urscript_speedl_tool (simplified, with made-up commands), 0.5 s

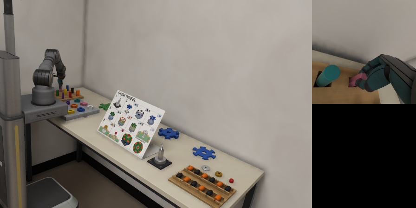R -739 735 2220, 0 100 -1, -23 1 97, 11, tips 13 27 104, 17 51 105, 3 51 105. Base. Camera 1597, 4 33 94, 99 -13 0

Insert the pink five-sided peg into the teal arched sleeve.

speedl(in_tool([-0.058, -0.099, -0.139, -0.01, 0.00, -0.04]), a=5)
rq_move(255)
set_thumb([0.000, 0.000, 0.000])
set_index([0.000, 0.000, 0.000])
set_middle([0.000, 0.000, 0.000])
set_base([0.000, 0.000, 0.000])
